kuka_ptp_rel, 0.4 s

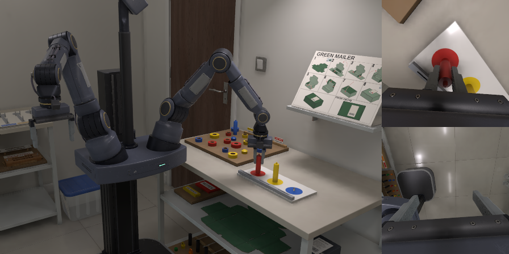R joints 33 -10 3 102 -17 78 -28, 282 -429 326, 0 0 -100, 0 -100 0, 110. L joints 7 35 -43 101 13 38 81, 372 474 74, 0 1 -100, 73 68 0, 23. Torso joints 540. Base. Camera 1526 -768 754, -77 56 -30, 59 81 1

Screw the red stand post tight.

R: PTP_REL {A1 0.01, A2 -0.06, A3 -0.02, A4 0.04, A5 0.01, A6 0.00, A7 -0.04}
L: PTP_REL {A1 8.82, A2 -3.25, A3 12.23, A4 -0.25, A5 -11.81, A6 -0.11, A7 -38.63}
L: GRIP(17.1)
